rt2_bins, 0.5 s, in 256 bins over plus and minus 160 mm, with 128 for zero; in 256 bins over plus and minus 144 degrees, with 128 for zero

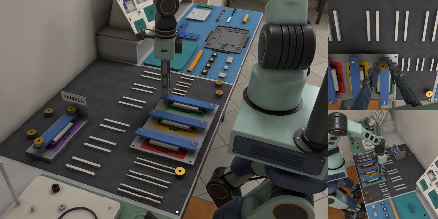R 369 -95 863, 0 1 -100, 29 -96 -1, 27. Base. Camera 22 748 1477, 30 -73 -62, -92 -38 0

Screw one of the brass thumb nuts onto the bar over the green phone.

0 129 126 121 128 128 128 223 128 128 128
